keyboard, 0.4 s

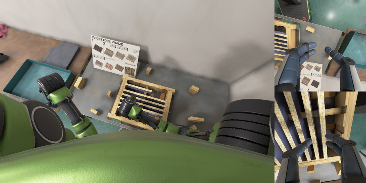R -43 876 208, -3 100 -8, -31 -8 -95, 36, tips 0 -31 147, 12 22 147, -12 21 147. L -418 665 216, 0 100 0, -99 0 15, 22, tips 0 21 146, 12 -18 146, -12 -19 147. Base. Head 0 69. Camera 1778, 0 93 36, 100 0 0

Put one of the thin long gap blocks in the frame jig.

R> d74 r9 w76 i1 e10 z4 thumb 0 7 -1 index 0 3 0 middle 0 3 0 L> x1
